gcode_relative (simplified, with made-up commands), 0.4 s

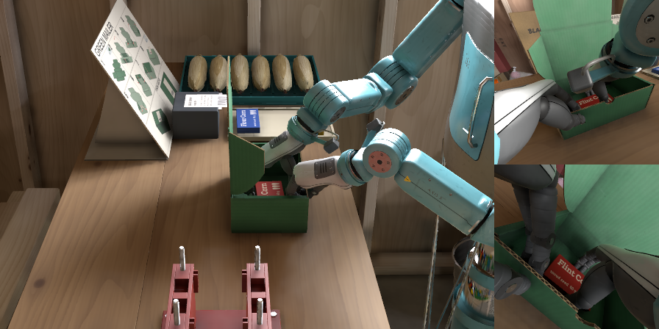R 506 3 21, 0 0 -100, 100 5 0, 62, tips 15 9 125, 21 85 126, 4 87 125. L 442 69 64, 9 -54 -84, -100 -5 -7, 0, tips 14 -42 124, 18 -54 125, 3 -54 125. Base. Camera 565 1239 772, -1 -88 -48, -100 1 0

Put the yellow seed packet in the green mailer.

T1 G91 G1 X-3.1 Y-9.9 Z63.7 A0.0 B0.0 C0.0 S65.6
T1 M100 (thumb) -0.1 -1.5 0.0
T1 M100 (index) 0.0 1.2 0.0
T2 G91 G1 X0.0 Y0.0 Z0.0 A0.0 B0.0 C0.0 S0.2
